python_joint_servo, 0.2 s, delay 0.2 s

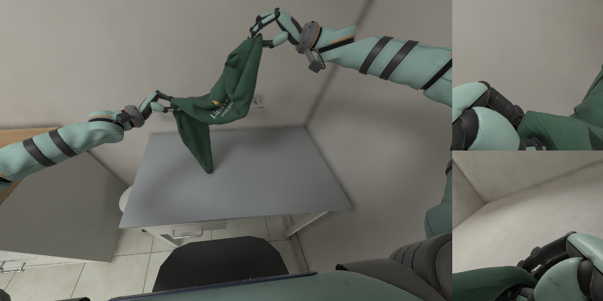R joints 89 72 -78 87 16 45 66, 544 -126 765, 28 84 -46, 15 44 89, 2, tips 17 34 103, 22 48 105, 4 48 105. L joints 54 68 -57 110 59 3 78, 510 97 606, 8 -94 -33, -91 7 -41, 0, tips 12 -31 105, 18 -41 105, 3 -38 105. Torso joints 363. Base. Head -6 49. Camera 85 -8 881, 64 -7 -77, -10 -99 0
right.servo_j([1.548, 1.262, -1.369, 1.525, 0.276, 0.793, 1.156])
right.gripper.move(0.002)
right.move_thumb(0.017, 0.034, 0.103)
right.move_index(0.022, 0.048, 0.105)
right.move_middle(0.004, 0.048, 0.105)
left.servo_j([0.945, 1.190, -0.986, 1.922, 1.034, 0.049, 1.356])
left.gripper.move(0.000)
left.move_thumb(0.012, -0.031, 0.105)
left.move_index(0.018, -0.041, 0.105)
left.move_middle(0.003, -0.038, 0.105)
torso.move(0.363)
base.move(0.000, 0.000, 0.000)
head.move(-0.100, 0.849)

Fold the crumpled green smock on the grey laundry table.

right.servo_j([1.505, 1.347, -1.353, 1.685, 0.363, 0.568, 1.151])
right.gripper.move(0.000)
right.move_thumb(0.016, 0.057, 0.092)
right.move_index(0.017, 0.032, 0.097)
right.move_middle(0.004, 0.039, 0.100)
left.servo_j([1.048, 1.285, -0.981, 1.973, 1.018, -0.041, 1.345])
left.move_thumb(0.016, -0.062, 0.089)
left.move_index(0.015, -0.021, 0.094)
left.move_middle(0.004, -0.029, 0.099)
head.move(-0.098, 0.849)
